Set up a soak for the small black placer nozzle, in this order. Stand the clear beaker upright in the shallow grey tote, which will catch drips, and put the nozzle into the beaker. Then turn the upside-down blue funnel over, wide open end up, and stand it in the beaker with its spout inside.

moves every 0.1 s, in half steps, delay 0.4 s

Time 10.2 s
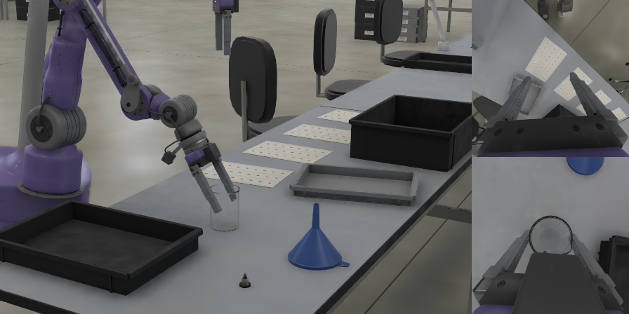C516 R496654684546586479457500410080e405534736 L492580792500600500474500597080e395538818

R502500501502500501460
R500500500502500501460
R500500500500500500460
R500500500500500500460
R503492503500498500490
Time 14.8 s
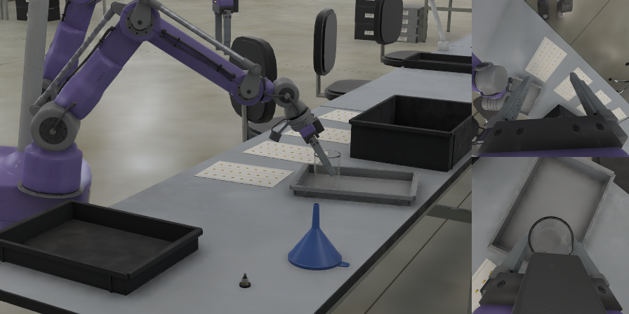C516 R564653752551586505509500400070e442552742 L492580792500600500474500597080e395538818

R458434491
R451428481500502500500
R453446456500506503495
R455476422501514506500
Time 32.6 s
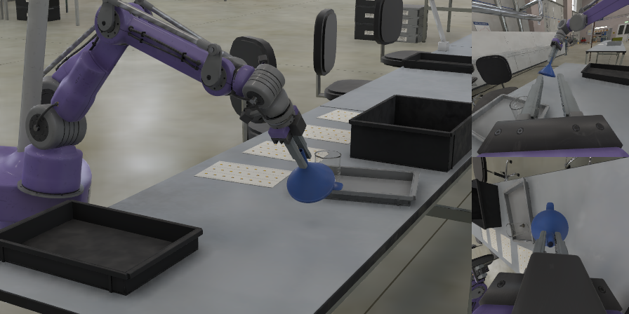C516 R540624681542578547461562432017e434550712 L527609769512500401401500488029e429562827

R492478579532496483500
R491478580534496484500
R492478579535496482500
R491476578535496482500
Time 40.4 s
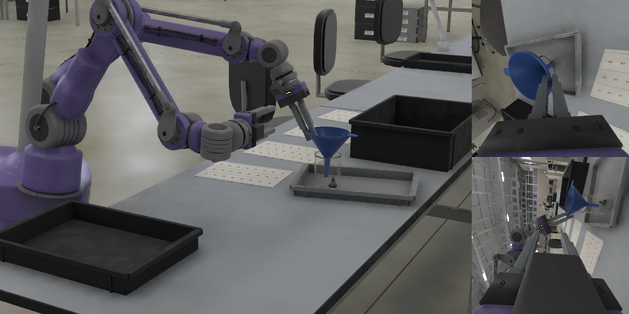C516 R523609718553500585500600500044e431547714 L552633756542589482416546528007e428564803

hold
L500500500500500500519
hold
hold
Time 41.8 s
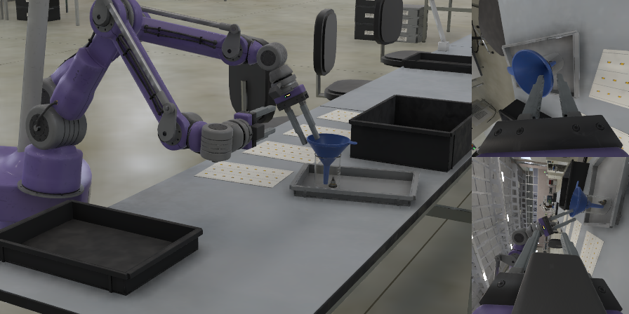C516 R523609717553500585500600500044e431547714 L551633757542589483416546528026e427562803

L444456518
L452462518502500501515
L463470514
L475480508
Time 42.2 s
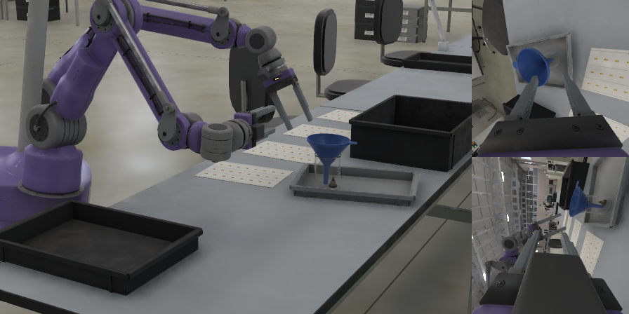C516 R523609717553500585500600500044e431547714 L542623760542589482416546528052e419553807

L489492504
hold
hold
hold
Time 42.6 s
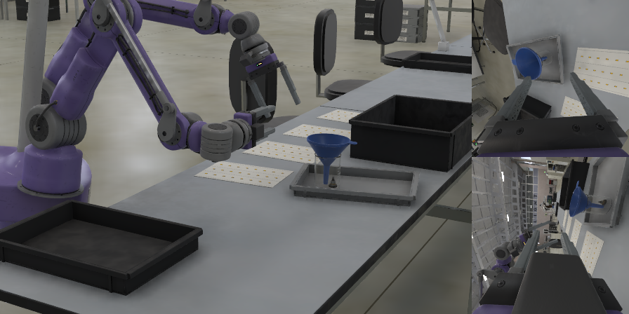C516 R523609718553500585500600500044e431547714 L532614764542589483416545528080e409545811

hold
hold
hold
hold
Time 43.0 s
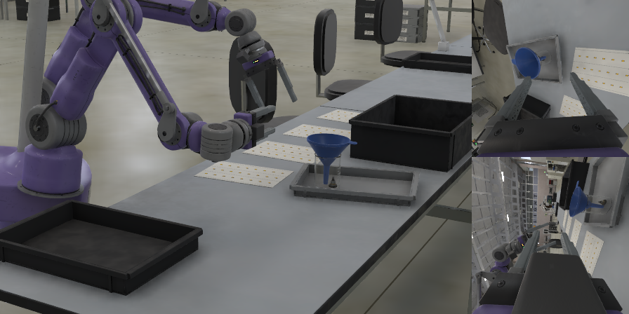C516 R523609718553500585500600500044e431547714 L530613764542589483415545528080e408544811

hold
hold
hold
hold
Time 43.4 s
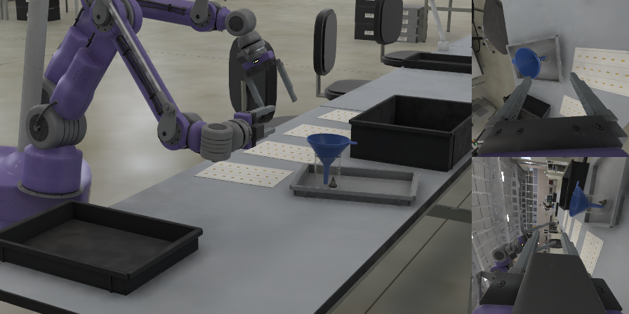C516 R523609718553500585500600500044e431547714 L530613764542589483415545528080e408544811

hold
hold
hold
hold
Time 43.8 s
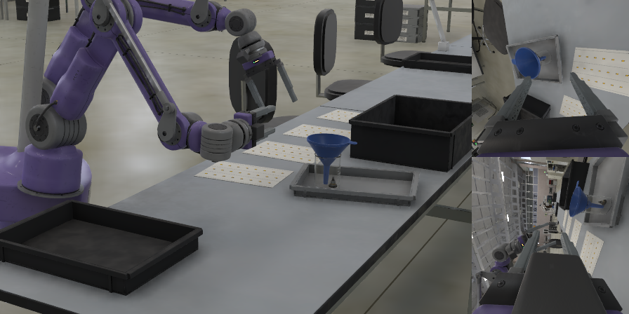C516 R523609718553500585500600500044e431547714 L530613764542589483415545528080e408544811

done
